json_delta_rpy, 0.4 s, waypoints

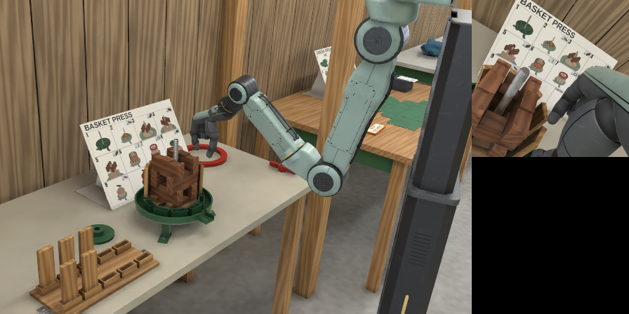R 560 -59 251, 3 2 -100, 89 -46 2, 25, tips 20 26 148, 20 87 149, 8 53 80, -13 50 71. Base. Camera -31 1373 930, 29 -86 -41, -93 -35 8

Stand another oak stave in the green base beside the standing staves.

{"arm": {"position": {"x": -5.7, "y": 95.3, "z": 28.6}, "rotation": {"roll": -6.5, "pitch": 4.0, "yaw": 21.7}, "grip": 0.23, "thumb": {"thumb_x": 0.1, "thumb_y": -1.1, "thumb_z": 0.8}, "index": {"index_x": 0.0, "index_y": -0.2, "index_z": 0.7}, "middle": {"middle_x": 0.0, "middle_y": -0.1, "middle_z": 7.6}, "ring": {"ring_x": 0.0, "ring_y": -1.0, "ring_z": 7.0}}}
